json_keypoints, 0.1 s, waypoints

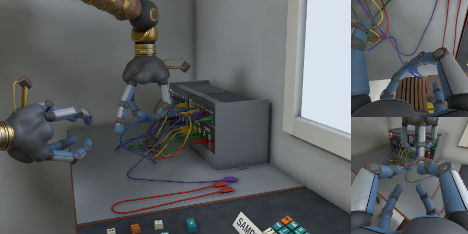R 448 10 979, 54 82 -17, 52 -49 -70, 55, tips 0 -37 179, 37 0 179, 0 37 179, -37 0 178. L 598 167 964, 0 0 -100, 84 -54 0, 10, tips 0 14 161, 116 0 177, 0 -16 161, -115 0 177. Base. Camera 727 -830 1209, -5 97 -23, 100 5 -3
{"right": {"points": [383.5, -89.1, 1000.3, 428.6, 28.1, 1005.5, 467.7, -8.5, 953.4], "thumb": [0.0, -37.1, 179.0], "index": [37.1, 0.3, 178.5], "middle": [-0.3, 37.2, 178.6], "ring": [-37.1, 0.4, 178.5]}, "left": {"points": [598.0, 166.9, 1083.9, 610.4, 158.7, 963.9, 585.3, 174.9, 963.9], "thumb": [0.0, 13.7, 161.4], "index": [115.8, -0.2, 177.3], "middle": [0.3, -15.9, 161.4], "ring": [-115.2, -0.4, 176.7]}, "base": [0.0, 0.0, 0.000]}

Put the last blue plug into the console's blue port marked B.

{"right": {"points": [391.6, -88.4, 1005.1, 438.6, 28.1, 1010.3, 476.9, -9.0, 958.1], "thumb": [0.0, -37.2, 179.0], "middle": [-0.3, 37.3, 178.6], "ring": [-37.2, 0.4, 178.5]}, "left": {"points": [598.4, 167.1, 1083.3, 606.4, 161.0, 963.3, 589.7, 172.1, 963.3], "thumb": [0.0, 2.7, 153.0], "index": [115.7, -0.2, 177.3], "middle": [0.3, 1.6, 148.5], "ring": [-115.3, -0.4, 176.6]}, "base": [0.5, 0.1, -0.001]}
